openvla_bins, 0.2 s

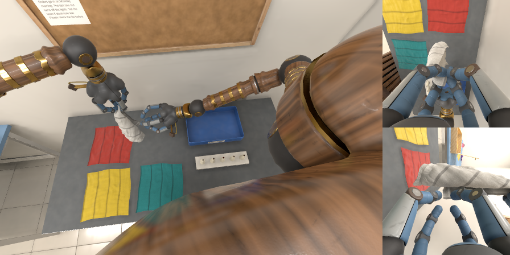R -237 -32 867, -95 22 23, -28 -91 -31, 34, tips 0 -27 179, 27 0 179, 0 27 178, -27 0 179. L -313 -90 723, 0 44 90, -78 -57 27, 3, tips 0 11 175, 11 3 175, -1 -11 175, -9 0 174. Base. Head -28 64. Camera 1863, 0 -43 -90

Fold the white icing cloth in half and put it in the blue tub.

118 129 127 128 128 128 45 128 128 128 128 128 128 128 128 128 128 128 128 128 128 128 128 128 128 0 128 128 128 128 128 128 128 128 128 128 128 128 128 128 128 128 128
